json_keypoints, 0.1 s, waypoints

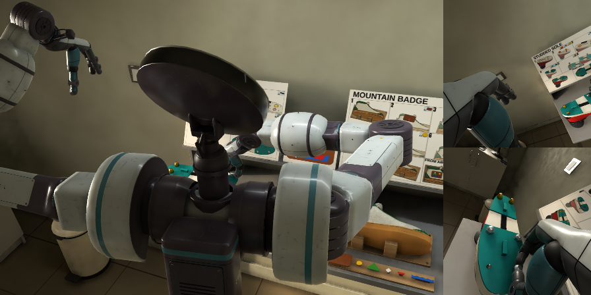R 628 143 207, 0 0 -100, 54 84 0, 2, tips 24 41 133, 27 72 136, 9 54 86. L 454 521 681, 0 0 -100, -100 0 0, 119, tips 21 14 152, 30 -130 154, 6 -130 154. Base. Camera -634 -244 1216, 79 26 -56, 24 -97 -10
{"right": {"points": [627.3, 143.3, 327.4, 621.7, 133.9, 207.4, 633.6, 152.6, 207.4], "thumb": [23.8, 41.0, 133.3], "index": [27.4, 72.5, 135.7], "middle": [9.0, 54.5, 85.7]}, "left": {"points": [454.1, 521.6, 801.4, 384.5, 521.5, 681.4, 523.5, 521.4, 681.3], "thumb": [21.4, 13.5, 151.9], "index": [29.9, -129.6, 153.6], "middle": [5.8, -130.1, 154.5]}, "base": [0.0, 0.0, 0.000]}

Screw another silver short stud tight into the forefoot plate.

{"right": {"points": [628.0, 141.3, 327.4, 621.2, 134.1, 207.4, 635.1, 148.5, 207.4], "thumb": [25.8, 50.9, 129.4], "index": [28.7, 62.3, 130.8]}, "left": {"points": [453.3, 520.4, 802.6, 383.7, 520.3, 682.6, 522.7, 520.4, 682.6]}, "base": [0.0, 0.4, 0.000]}
